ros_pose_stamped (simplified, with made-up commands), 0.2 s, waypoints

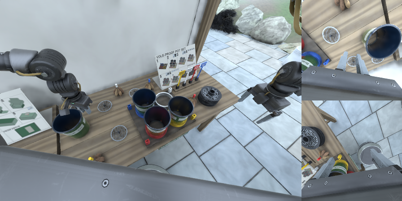R 461 -410 316, 0 0 -100, -94 -34 0, 110. L 379 398 249, 1 7 -100, 9 99 7, 26. Base. Camera 123 11 751, 60 9 -80, 14 -99 0
right_pose: {position: {x: 0.4610, y: -0.4096, z: 0.3157}, orientation: {x: -0.820, y: 0.573, z: 0.000, w: 0.003}}
right_gripper: {position: 0.1100}
left_pose: {position: {x: 0.3789, y: 0.3982, z: 0.2489}, orientation: {x: 0.047, y: 0.998, z: 0.034, w: 0.003}}
left_gripper: {position: 0.0256}
base: {forward: 0.0000, left: 0.0000, turn_left: 0.000}

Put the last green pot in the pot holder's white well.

right_pose: {position: {x: 0.4610, y: -0.4102, z: 0.3149}, orientation: {x: -0.820, y: 0.572, z: -0.001, w: 0.002}}
left_pose: {position: {x: 0.3489, y: 0.4677, z: 0.2082}, orientation: {x: 0.033, y: 0.998, z: 0.047, w: 0.002}}
